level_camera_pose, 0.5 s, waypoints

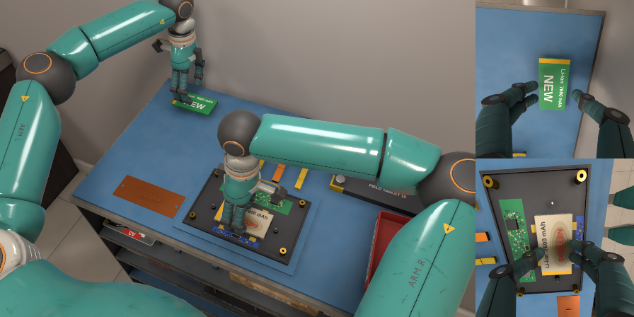R -11 654 369, -1 100 -2, -42 -2 -91, 37, tips 0 -24 146, 12 29 147, -12 29 147. L -140 636 718, 0 100 0, 41 0 91, 52, tips 0 35 145, 12 -33 146, -12 -33 147. Base. Camera 700, -3 79 61, 100 4 0
R497663342499600498458498409037t500500500i500500500m500500500 L465659430500600500541500591052t500500500i500500500m500500500 B500500500

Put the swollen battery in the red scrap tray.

R512656338499600498434498425022t500509497i500492498m500491498 L465659429500600500541500591052
